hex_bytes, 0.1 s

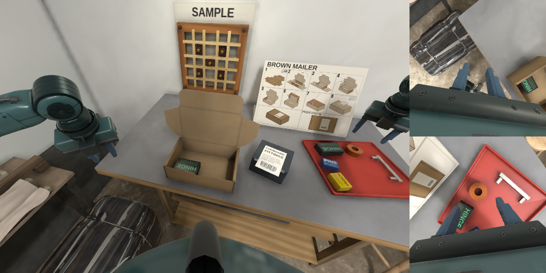R 597 380 433, 16 97 18, 71 1 -70, 72. L -281 339 298, -13 97 22, 89 1 46, 34. Base. Head 0 42. Camera 1351, 0 67 74, 100 0 0

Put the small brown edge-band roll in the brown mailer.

80A8018D2800800800505800800800800800800B00800800800800800
